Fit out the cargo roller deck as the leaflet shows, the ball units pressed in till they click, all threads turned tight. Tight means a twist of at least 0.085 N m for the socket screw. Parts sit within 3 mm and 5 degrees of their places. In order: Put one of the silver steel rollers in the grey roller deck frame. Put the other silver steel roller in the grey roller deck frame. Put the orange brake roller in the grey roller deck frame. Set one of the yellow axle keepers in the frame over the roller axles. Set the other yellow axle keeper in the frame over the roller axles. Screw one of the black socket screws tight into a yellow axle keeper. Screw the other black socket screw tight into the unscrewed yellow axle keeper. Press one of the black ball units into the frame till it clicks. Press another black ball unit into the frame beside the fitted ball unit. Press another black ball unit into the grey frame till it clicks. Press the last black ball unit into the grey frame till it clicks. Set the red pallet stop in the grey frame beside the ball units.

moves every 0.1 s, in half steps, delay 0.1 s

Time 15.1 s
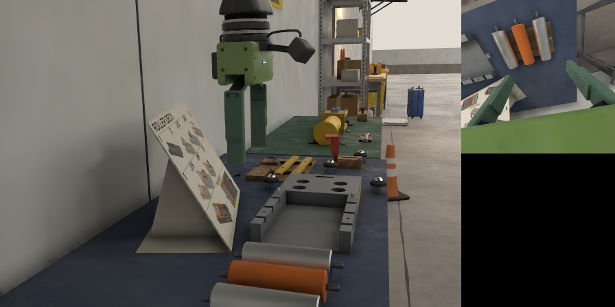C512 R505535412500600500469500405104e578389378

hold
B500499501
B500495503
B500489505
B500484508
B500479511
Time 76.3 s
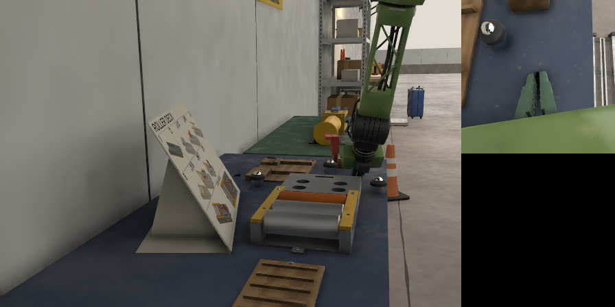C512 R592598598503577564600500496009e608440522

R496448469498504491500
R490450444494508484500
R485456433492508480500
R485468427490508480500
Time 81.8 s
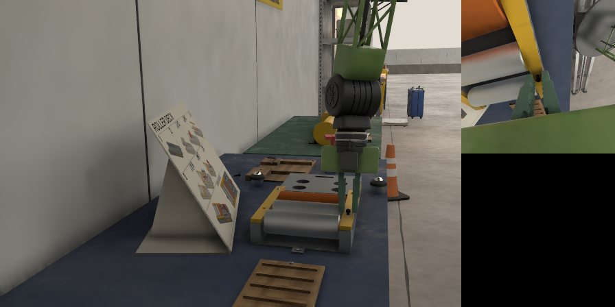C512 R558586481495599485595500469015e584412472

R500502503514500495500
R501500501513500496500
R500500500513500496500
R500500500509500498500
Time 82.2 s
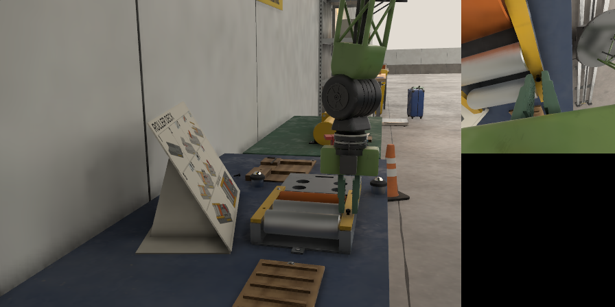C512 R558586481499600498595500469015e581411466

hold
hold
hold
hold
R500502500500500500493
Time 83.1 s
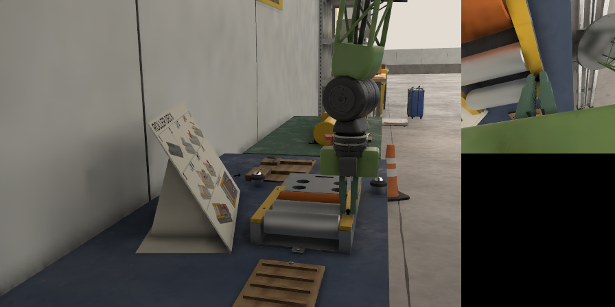C512 R558587481500600500595500470009e580411465

R499498501500534500500
R499498501500564500500
R499498501500578500500
R499498501500580500500
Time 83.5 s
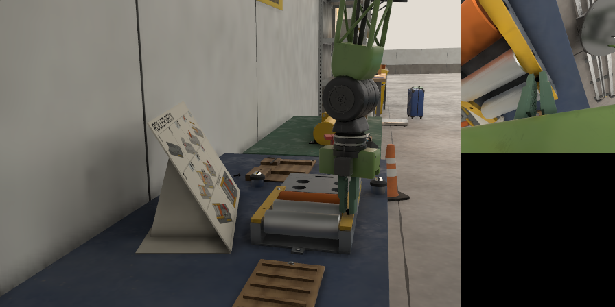C512 R558587481500600500580500441009e580411465

R500498500500578500500
R500498500500578500500
R500498500500578500500
R500498500500578500500
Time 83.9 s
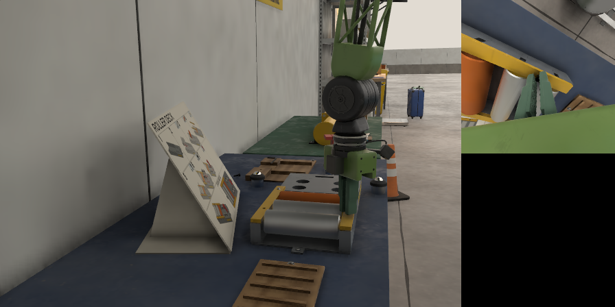C512 R558587481500600500533500406009e580411465

R500500500500580500500
R500500500500580500500
R500500500500580500500
R500498500500580500500
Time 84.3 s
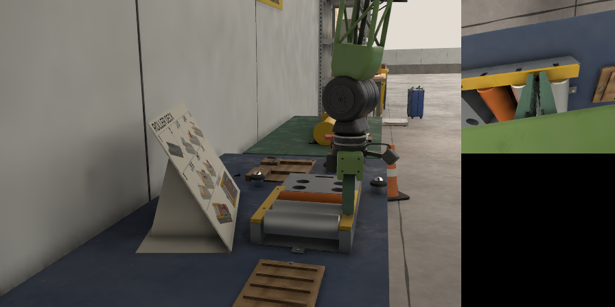C512 R558587482500600500473500404009e580411465

R500498500500580500500
R500498500500580500500
R500498500500580500500
R500500500500580500500
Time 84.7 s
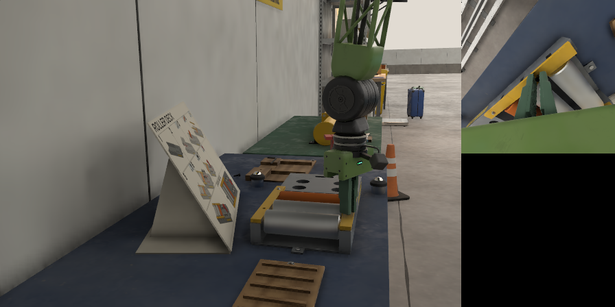C512 R558587482500600500422500437009e580411465

R500498500500580500500
R500498500500580500500
R499498499500580500500
R499498499500582500500
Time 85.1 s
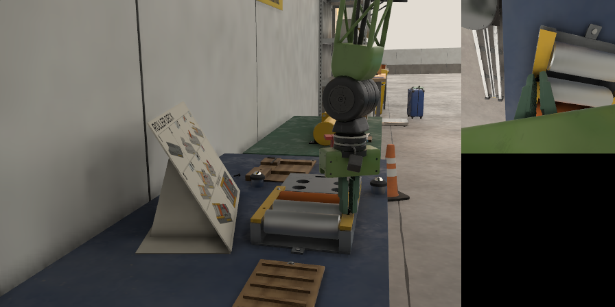C512 R558587482500600500400500494009e580411465

R499498499500582500500
R499498499500580500500
R499500499500580500500
R499500499500580500500
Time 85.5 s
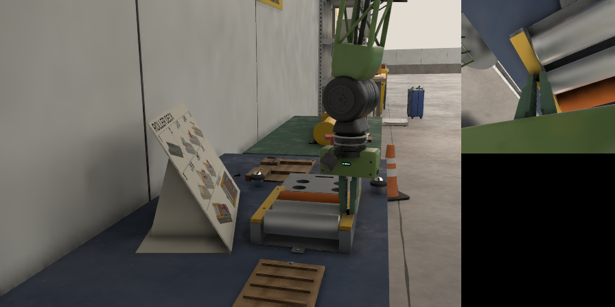C512 R558587482500600500415500553009e580411465

R499498499500580500500
R499498499500580500500
R499498499500580500500
R497498500500580500500
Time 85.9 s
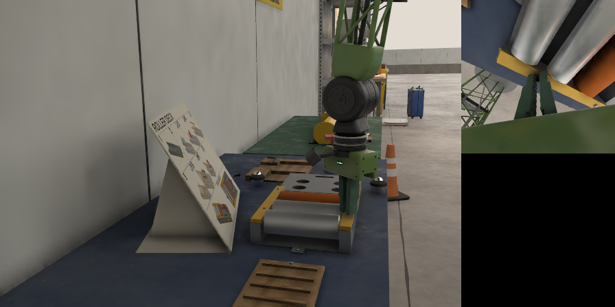C512 R558587482500600500462500592009e580411465

R497500500500580500500
R497500500500580500500
R497500500500580500500
R497500500500558500500
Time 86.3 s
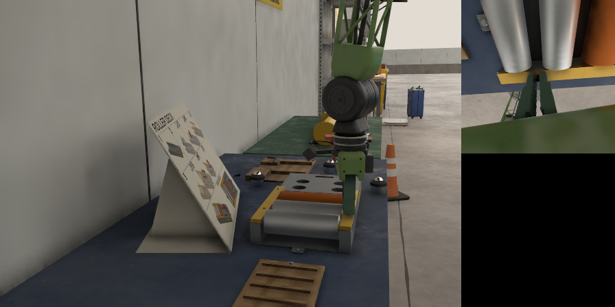C512 R558587481501600500530500595009e580411465

R497498500501526501500
hold
hold
R500500500500500500500
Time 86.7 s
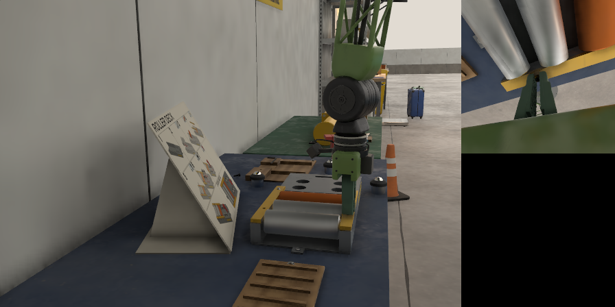C512 R558587481500600500541500591009e580411465

hold
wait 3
R500500500500500500507
hold
hold
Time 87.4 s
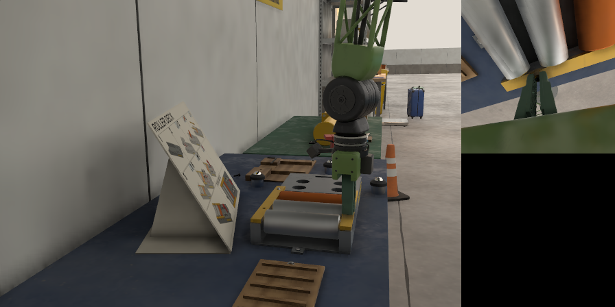C512 R558587481500600500541500591012e580411465

hold
R500500500500486500500
R500500500500464500500
R499500501500448500500
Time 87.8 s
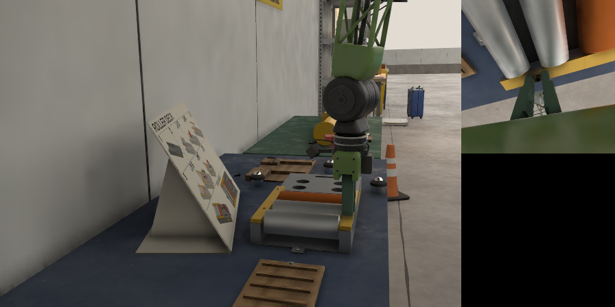C512 R558587481500600500534500594016e580411465

R499500501500442500500
R500500500500432500500
R500498500500424500500
R500498500500420500500
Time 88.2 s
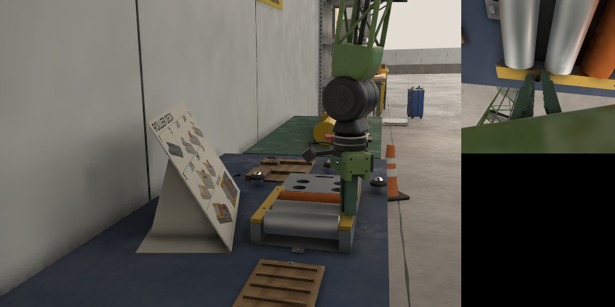C512 R558587482500600500478500598016e580411465

R500500500500418500500
R500502500500418500500
R500500500500420500500
R500500500500420500500
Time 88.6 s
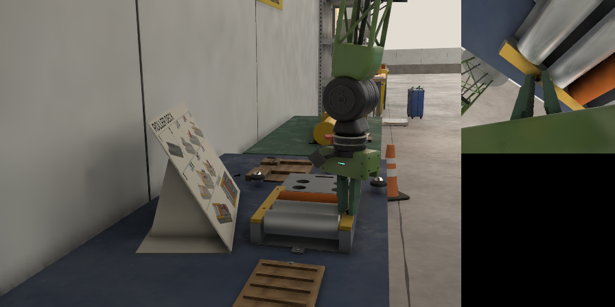C512 R558587482500600500425500566016e580411465

R500500500500420500500
R500500500500418500500
R500500500500418500500
R500500500500420500500
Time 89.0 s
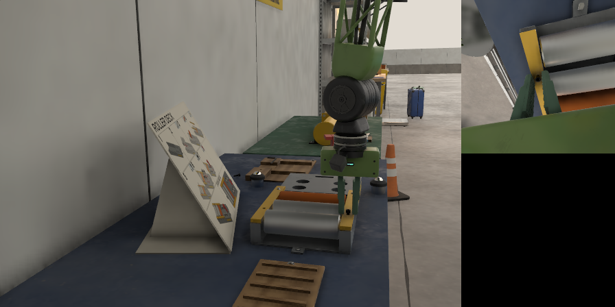C512 R558587482500600500402500518016e580411465

R500500500500420500500
R500500500500420500500
R500500500500420500500
R500500500500422500500
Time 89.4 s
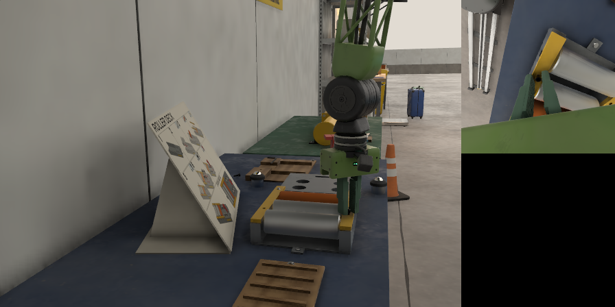C512 R558587482500600500409500458016e580411465

R500500500500422500500
R500500500500422500500
R500500500500422500500
R500500500501422499500
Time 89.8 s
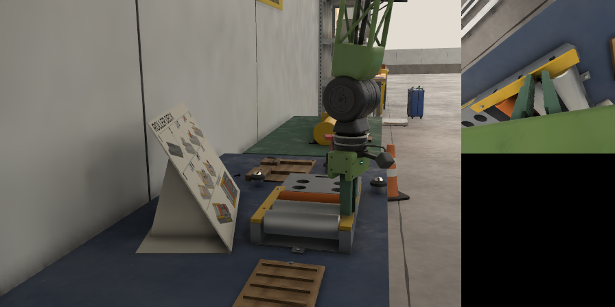C512 R558587482500600500449500414016e580411465

R500500500501422499500
R499500499500422500500
R500500500500422500500
R500500500500422500500
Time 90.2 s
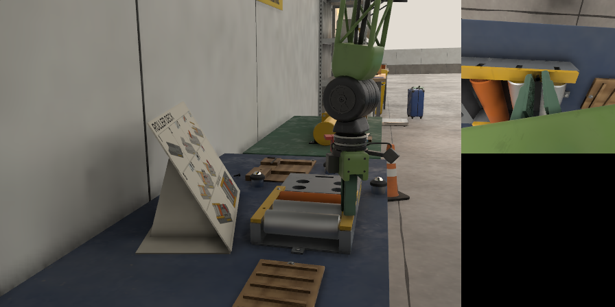C512 R558587481500600500507500400016e580411465

R500500500500422500500
R500500500500422500500
R500500500500422500500
R500500500500422500500
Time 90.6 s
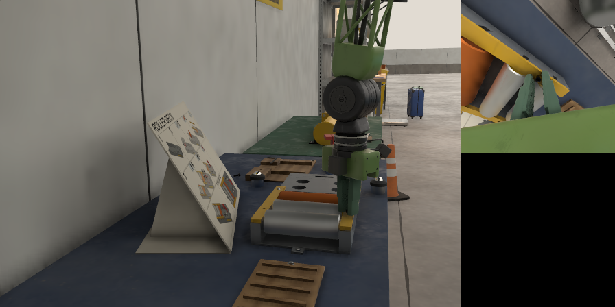C512 R558587481500600500568500426016e580411465

R500500500500422500500
R500500500500422500500
R500500500500422500500
R500500500500422500500
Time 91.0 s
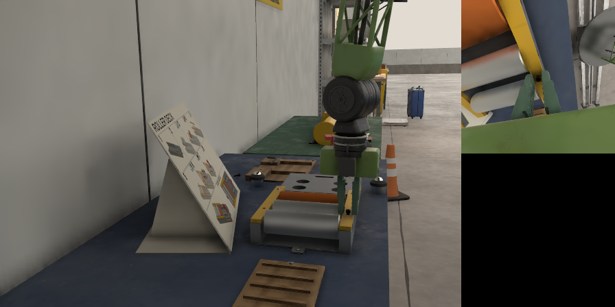C512 R558587481500600500595500470016e580411465

R500500500500420500500
R500500500500420500500
R500500500500420500500
R500500500500418500500
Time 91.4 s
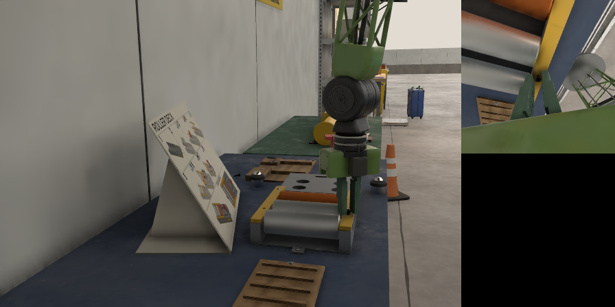C512 R558587482500600500595500530016e580411465

R500500500500428500500
R500500500500460500500
hold
hold
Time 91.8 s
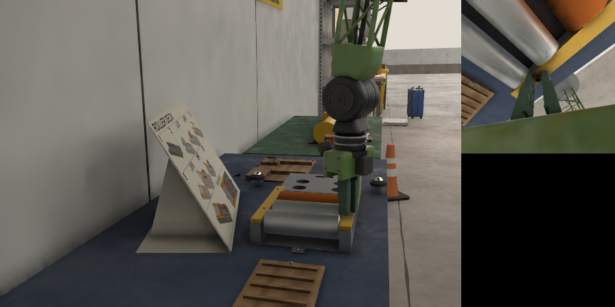C512 R558587482500600500575500566016e580411465

R500500500500500500492
hold
hold
hold
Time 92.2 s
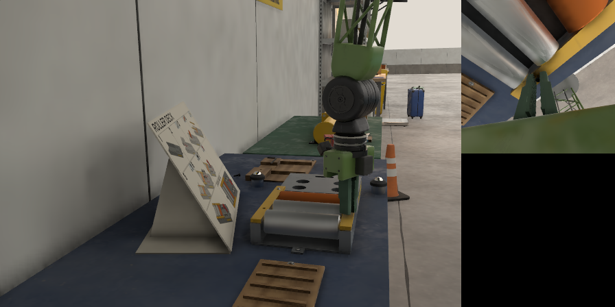C512 R558587482500600500575500566010e580411465

hold
R500500500500502500497
R500500500500512500500
R500500500500540500500
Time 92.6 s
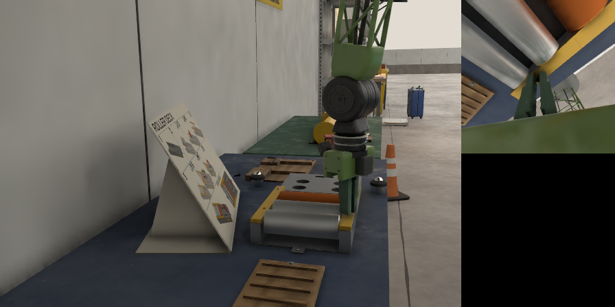C512 R558587482500600500576500565009e580411465

R500500500500568500500
R500500500500580500500
R500500500500580500500
R500500500500580500500
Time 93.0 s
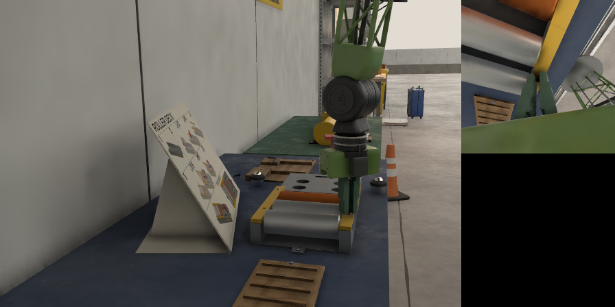C512 R558587482500600500599500513009e580411465

R500500500500580500500
R500500500500580500500
R500500500500580500500
R500500500500580500500
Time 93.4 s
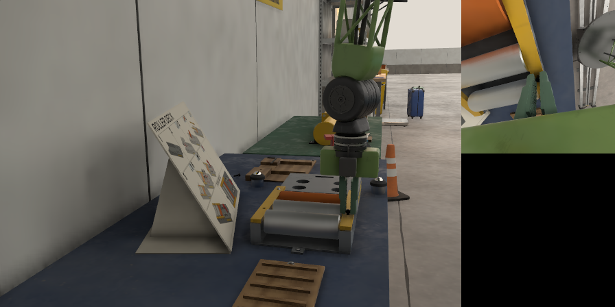C512 R558587482500600500592500460009e580411465

R500500500500580500500
R500500500500580500500
R499500501500578500500
R499500501500578500500
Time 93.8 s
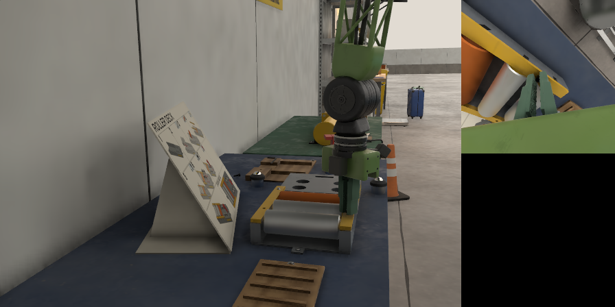C512 R558587482500600500552500414009e580411465

R499500501500578500500
R499500501500580500500
R499500501500580500500
R499500501500580500500
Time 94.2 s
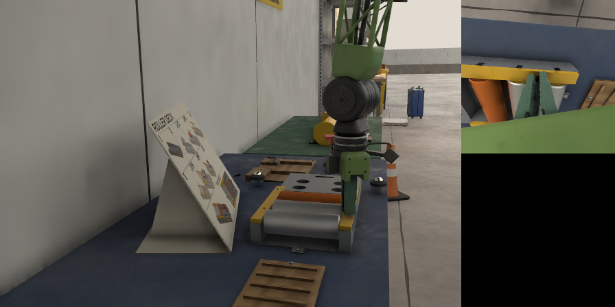C512 R558587482500600500494500400009e580411465

R499500501500580500500
R499500501500580500500
R499500501500580500500
R499500501500580500500
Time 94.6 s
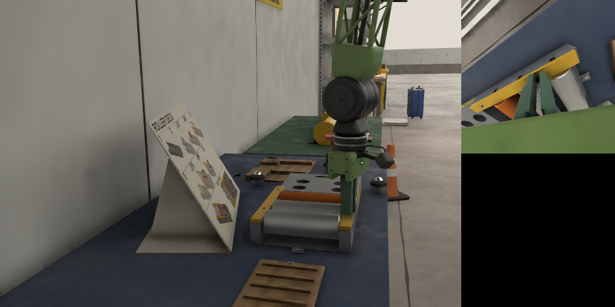C512 R558587481500600500432500427009e580411465

R499500501500580500500
R499500501500580500500
R499500501501580501500
R499500501501580501500
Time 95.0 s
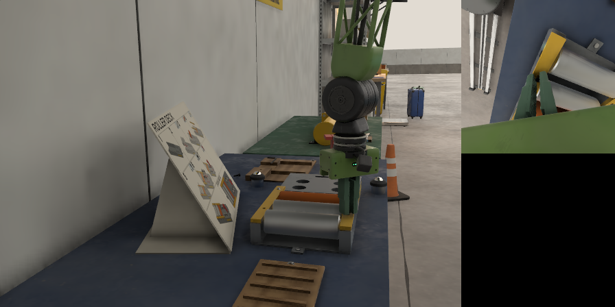C512 R558587481500600500404500473009e580411465

R499500501500580500500
R499500501500582500500
R499500501500582500500
R499500501500580500500
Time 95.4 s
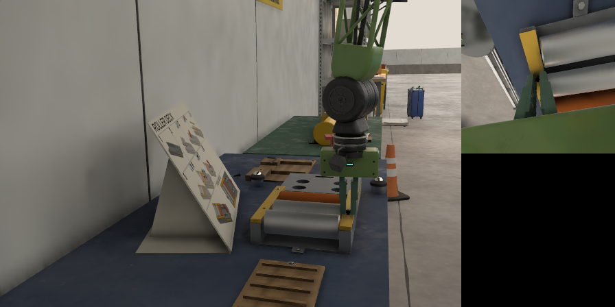C512 R558587481500600500406500534009e580411465

R499500501500580500500
R499500501500580500500
R499500501500580500500
R500500500500580500500
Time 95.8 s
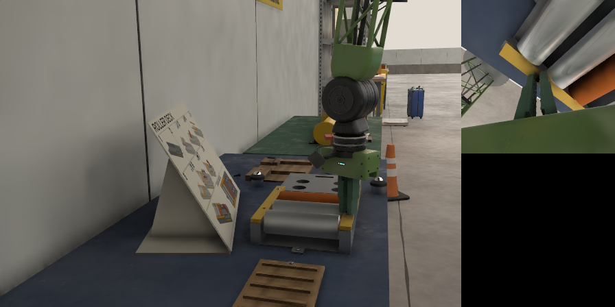C512 R558587481500600499443501582009e580411465

R500500500500580500500
R500500500500580500500
R500500500500580500500
R500500500500580500500
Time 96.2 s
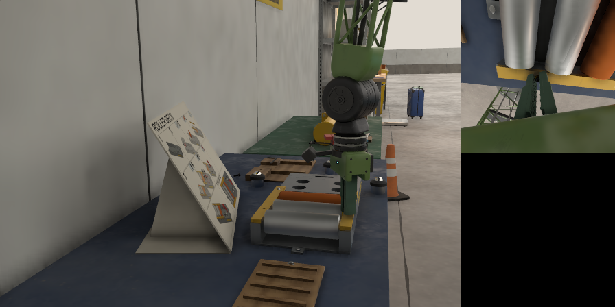C512 R558587481500600499508501600009e580411465

R500500500500568500500
R500500500500536500500
hold
hold
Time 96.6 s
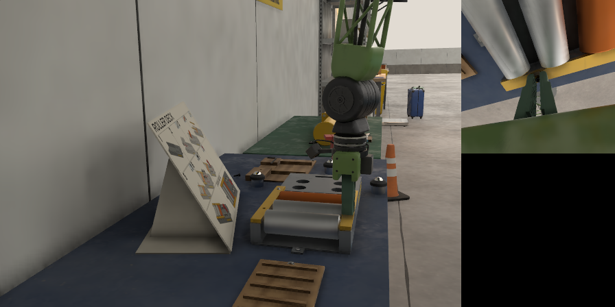C512 R558587481500600499539501592009e580411465

R500500500500500500507
hold
hold
hold
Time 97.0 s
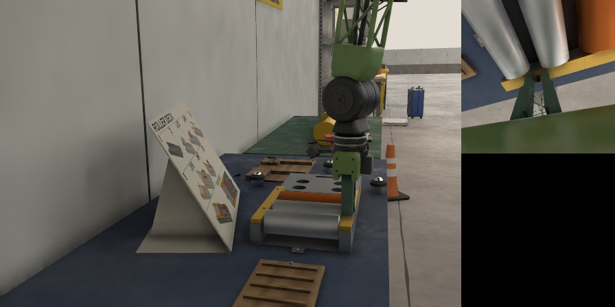C512 R558587481500600500539501592016e580411465

R500500500500498500500
R500500500500472500500
R500500500500440500500
R500500500500424500500
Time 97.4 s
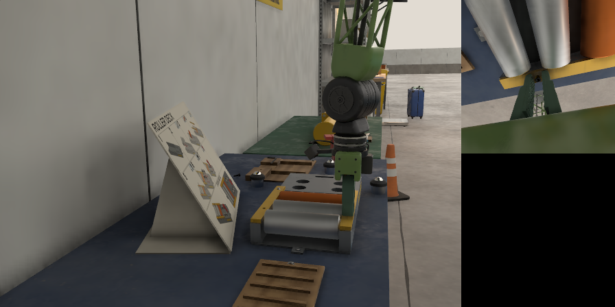C512 R558587482500600499524501597016e580411465

R500500500500420500500
R500500500500418500500
R500500500500418500500
R500500500500420500500
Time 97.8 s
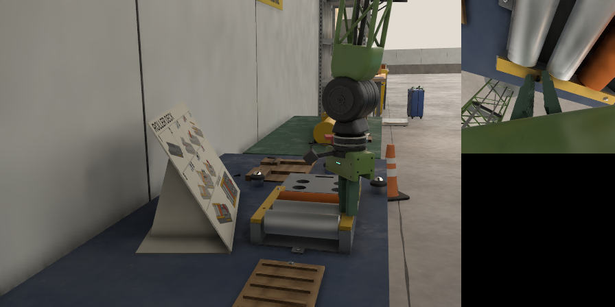C512 R558587482500600500456500590016e580411465

R500500500500420500500
R500500500500420500500
R500500500500420500500
R500500500500420500500
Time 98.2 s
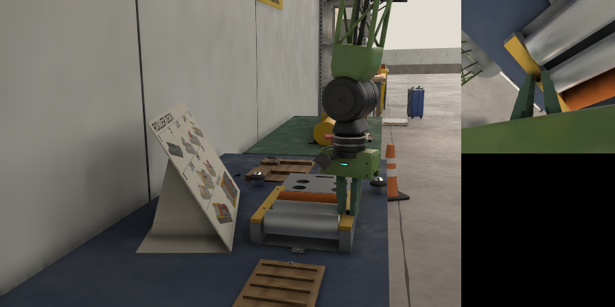C512 R558587482500600500416500555016e580411465

R500500500500422500500
R500500500500422500500
R500500500500420500500
R500500500500420500500
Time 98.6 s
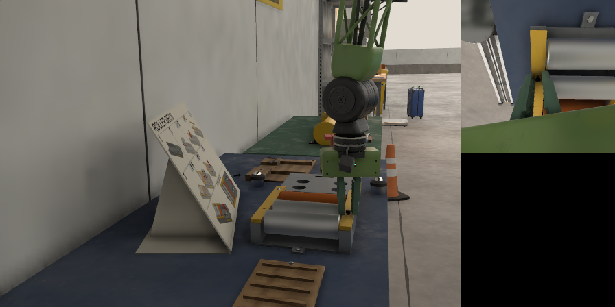C512 R558587481500600500401500489016e580411465

R500498500500420500500
R500498500500420500500
R500500500500422500500
R499502501500422500500
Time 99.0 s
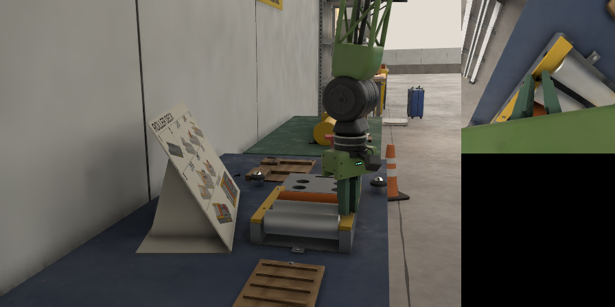C512 R558587481500600500420500440016e580411465

R500500500500420500500
R500500500500420500500
R500500500500420500500
R500500500500420500500
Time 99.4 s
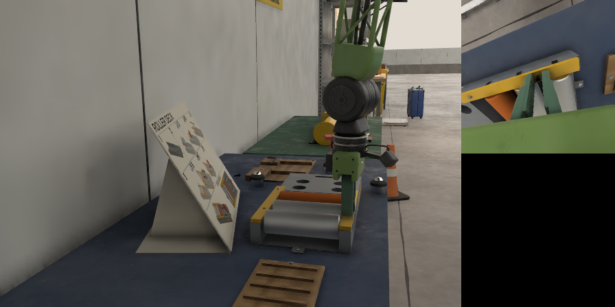C512 R558587482500600500469500405016e580411465

R500500500500422500500
R500500500500422500500
R500500500500420500500
R500500500500420500500
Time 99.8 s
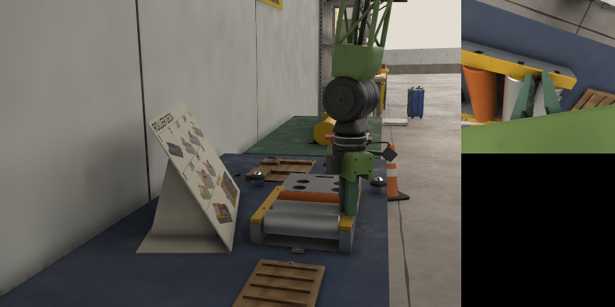C512 R558587482500600500529500404016e580411465

R500500500500420500500
R500500500500420500500
R500500500500420500500
R500500500500422500500
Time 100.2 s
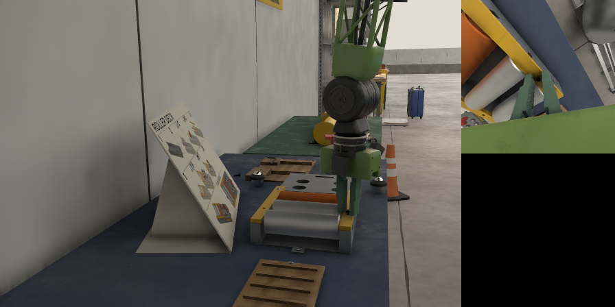C512 R558587482500600500583500445016e580411465

R500500500500422500500
R500500500500420500500
R500500500500420500500
R500500500500420500500
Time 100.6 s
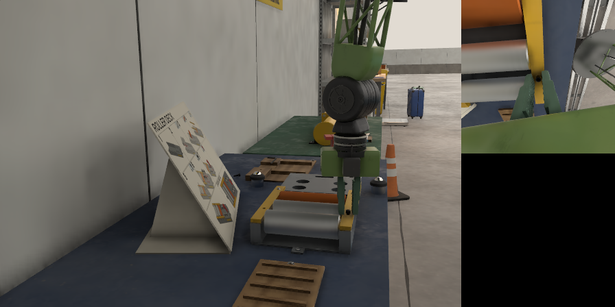C512 R558587482500600500600500502016e580411465

R500500500500420500500
R500500500500420500500
R500500500500428500500
R500500500500458500500
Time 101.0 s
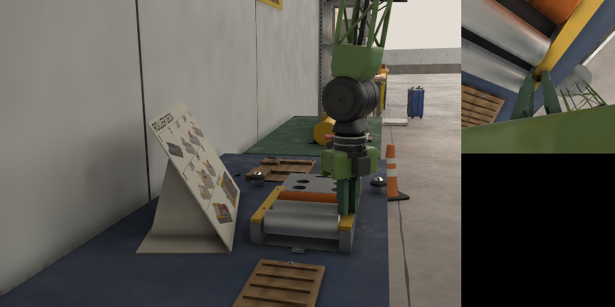C512 R558587482500600500585500552016e580411465

hold
hold
R500500500500500500492
hold
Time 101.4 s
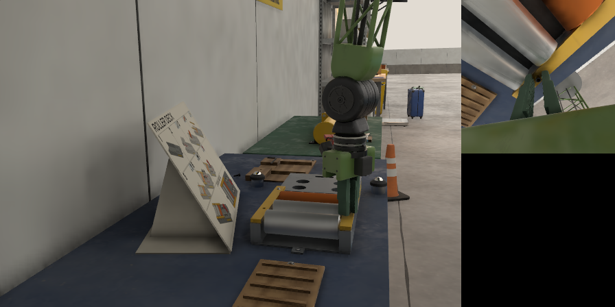C512 R558587482500600500578500562016e580411465

hold
hold
R500498500500502500497
hold
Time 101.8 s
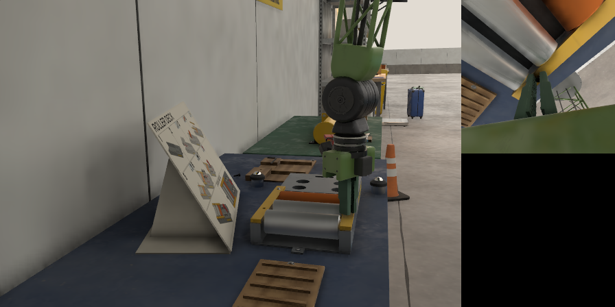C512 R558587482500600500578500562009e580411465

R500498500500508500500
R500498500500536500500
R500498500500566500500
R500498500500578500500
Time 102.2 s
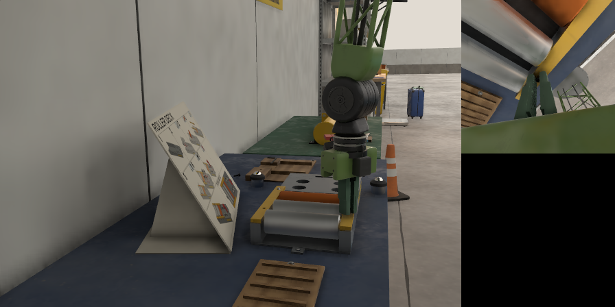C512 R558587482500600500589500546009e580411465

R500498500500580500500
R500498500500580500500
R500498500500580500500
R499498499500580500500
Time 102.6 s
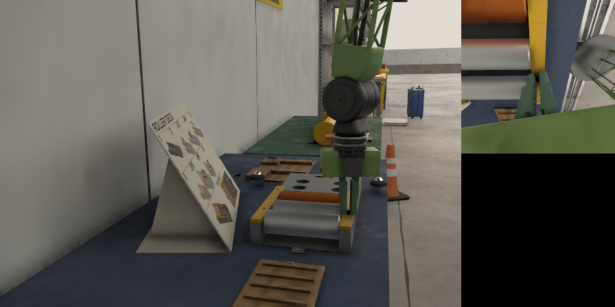C512 R558587482500600500598500478009e580411465

R499498499500580500500
R499498499500580500500
R500498500500580500500
R499498501500580500500
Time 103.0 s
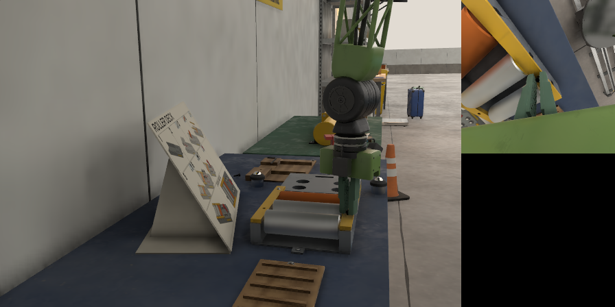C512 R558587482500600500573500431009e580411465

R497498500500580500500
R497498500500578500500
R497498500500578500500
R499498501500578500500
